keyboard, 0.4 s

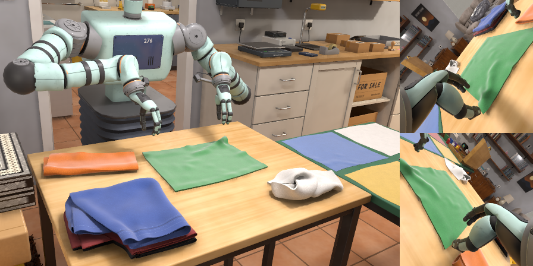R -125 426 1074, 6 100 -6, 70 -9 -71, 45, tips 12 11 104, 18 68 105, 3 68 105. L 101 427 1207, 3 100 -9, -29 10 95, 44, tips 12 -11 104, 18 -67 105, 3 -68 105. Base. Camera 1311, 2 37 93, 100 -6 0

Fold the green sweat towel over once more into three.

R> d8 r2 w2 q3 L> d4 r2 s10 i1 e3
